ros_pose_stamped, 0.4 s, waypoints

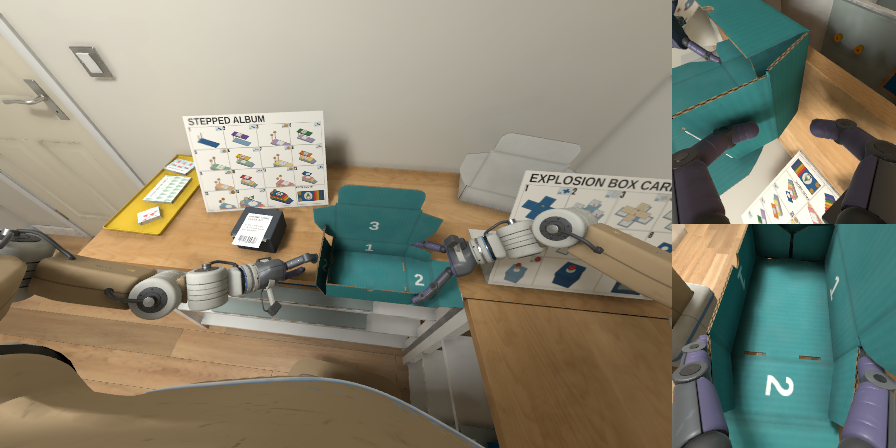R 410 -118 52, -11 77 -63, 99 14 0, 126, tips 0 -79 143, 0 80 144. L 363 138 66, 62 -61 -49, -8 57 -82, 47, tips 0 32 130, 0 -31 130. Base. Head 12 50. Camera 96 15 573, 63 13 -77, 21 -98 0
right_pose: {position: {x: 0.4100, y: -0.1176, z: 0.0518}, orientation: {x: -0.591, y: -0.683, z: -0.281, w: 0.323}}
right_gripper: {position: 0.1261}
right_thumb: {thumb_x: 0.0000, thumb_y: -0.0792, thumb_z: 0.1435}
right_index: {index_x: 0.0000, index_y: 0.0800, index_z: 0.1437}
left_pose: {position: {x: 0.3635, y: 0.1385, z: 0.0656}, orientation: {x: -0.186, y: 0.843, z: -0.425, w: 0.274}}
left_gripper: {position: 0.0472}
left_thumb: {thumb_x: 0.0000, thumb_y: 0.0324, thumb_z: 0.1297}
left_index: {index_x: 0.0000, index_y: -0.0314, index_z: 0.1303}
base: {forward: 0.0000, left: 0.0000, turn_left: 0.000}
head: {pan: 0.208, tilt: 0.874}

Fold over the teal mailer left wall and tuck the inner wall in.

right_pose: {position: {x: 0.4087, y: -0.1163, z: 0.0503}, orientation: {x: -0.591, y: -0.683, z: -0.280, w: 0.325}}
right_thumb: {thumb_x: 0.0000, thumb_y: -0.0761, thumb_z: 0.1455}
right_index: {index_x: 0.0000, index_y: 0.0743, index_z: 0.1455}
left_pose: {position: {x: 0.3669, y: 0.1166, z: 0.0685}, orientation: {x: -0.188, y: 0.838, z: -0.430, w: 0.278}}
left_gripper: {position: 0.0474}
left_thumb: {thumb_x: 0.0000, thumb_y: 0.0320, thumb_z: 0.1303}
left_index: {index_x: 0.0000, index_y: -0.0316, index_z: 0.1304}
base: {forward: -0.0001, left: -0.0002, turn_left: 0.000}
